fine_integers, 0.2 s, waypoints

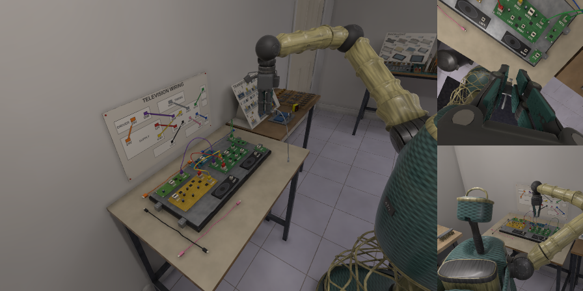R 589 -317 324, -1 1 -100, -15 -99 -1, 17. Base. Camera 584 549 718, 20 -81 -55, -98 -20 -7
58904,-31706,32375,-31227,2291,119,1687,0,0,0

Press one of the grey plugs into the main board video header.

60581,-33329,28286,-31211,2932,131,755,-1,0,-4
